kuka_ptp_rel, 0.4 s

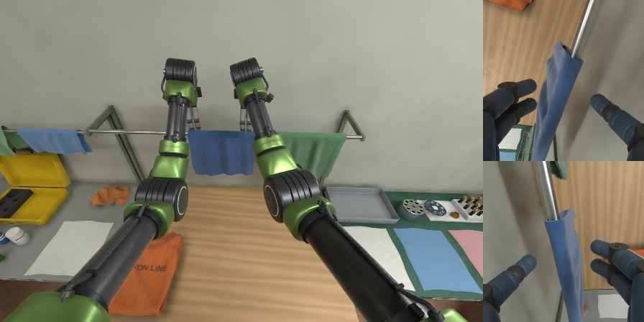R joints -21 69 54 -19 -78 -158, 813 19 1421, 14 0 -99, -99 7 -14, 59, tips 0 -39 146, 12 37 147, -12 37 146. L joints -2 61 70 -10 -84 -168, 814 218 1421, 14 0 -99, 97 22 14, 59, tips 0 39 145, 12 -37 146, -12 -37 146. Torso joints 841. Base. Head 3 42. Camera 121 6 1854, 74 4 -67, 5 -100 0

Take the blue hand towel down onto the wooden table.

R: PTP_REL {A1 0.13, A2 -0.21, A3 -2.05, A4 -0.08, A5 2.17, A6 0.63}
R: GRIP(52.4)
R: SET_thumb({thumb_x 0.0, thumb_y 3.7, thumb_z -0.2})
R: SET_index({index_x 0.0, index_y -3.4, index_z 0.0})
R: SET_middle({middle_x 0.0, middle_y -1.0, middle_z 0.0})
L: PTP_REL {A1 0.12, A2 -0.60, A3 -1.42, A4 0.05, A5 2.00, A6 0.24}
L: GRIP(52.5)
L: SET_thumb({thumb_x 0.0, thumb_y -3.6, thumb_z 0.0})
L: SET_index({index_x 0.0, index_y 1.0, index_z 0.0})
L: SET_middle({middle_x 0.0, middle_y 1.0, middle_z 0.0})
